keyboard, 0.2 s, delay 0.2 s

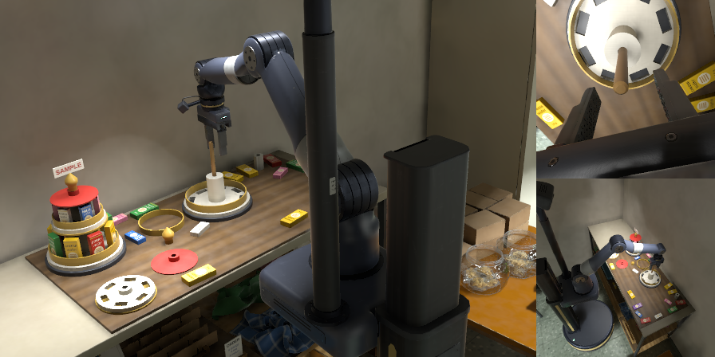R -191 699 1745, 0 100 0, -57 0 82, 58. Base. Camera 890, -3 42 91, 100 6 0

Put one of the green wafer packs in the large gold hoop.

B 4 -23 0.0
